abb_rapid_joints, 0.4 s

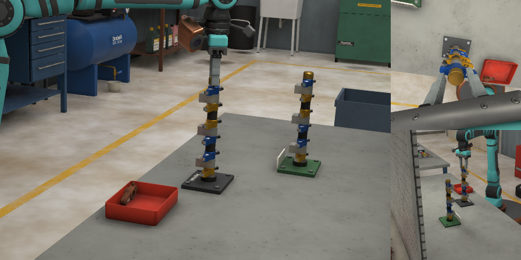R joints -57 4 86 0 90 -162, 408 533 292, 0 0 -100, 63 -78 0, 41. Camera 1331 -882 615, -55 79 -26, 81 58 5
MoveAbsJ [-56.9,3.9,85.8,0.0,90.1,-162.2], vmax, fine, tool0;
g_MoveTo 41.4;

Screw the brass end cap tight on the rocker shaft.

MoveAbsJ [-56.9,3.9,85.8,0.0,90.1,-162.9], vmax, fine, tool0;
g_MoveTo 1.4;
